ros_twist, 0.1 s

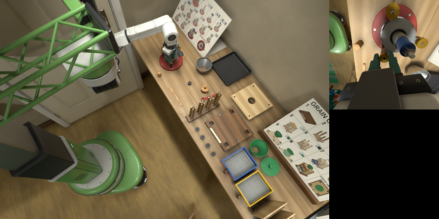R 751 128 112, 0 0 -100, 98 22 0, 26. Base. Camera 295 -491 1203, 19 32 -93, 80 -60 -4

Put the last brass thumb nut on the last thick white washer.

twist: {linear: {x: 0.000, y: 0.001, z: -0.037}, angular: {x: 0.00, y: 0.00, z: 0.00}}
gripper: {position: 0.000}
cmd_vel: {linear: {x: 0.000, y: 0.000}, angular: {z: 0.00}}
